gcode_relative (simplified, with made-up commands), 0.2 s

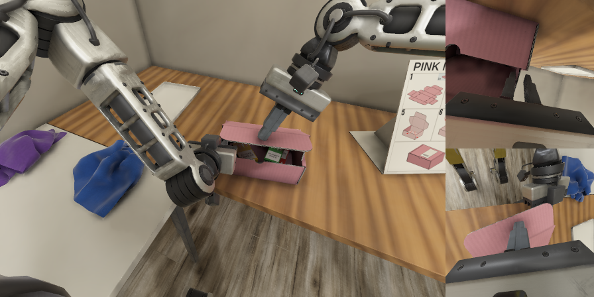R 427 7 180, -20 37 -91, 7 93 37, 0. L 460 114 98, 91 2 -41, -3 100 -3, 18. Base. Head 14 45. Camera 119 20 431, 69 17 -71, 24 -97 0

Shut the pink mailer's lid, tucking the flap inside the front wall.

T2 G91 G1 X-15.4 Y1.4 Z13.9 A0.7 B3.2 C-1.0 S18.2
